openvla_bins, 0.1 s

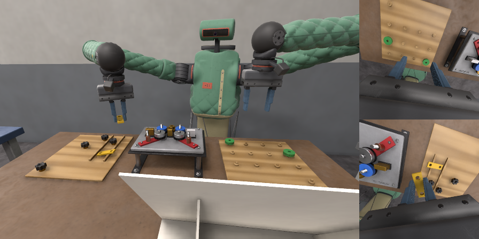R -218 -6 622, 1 92 38, -92 15 -35, 21. L 258 -41 573, 1 93 38, -100 -3 9, 60. Camera 376, -1 -92 -38

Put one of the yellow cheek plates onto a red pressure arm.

149 128 122 128 120 125 0 129 128 128 128 128 128 138
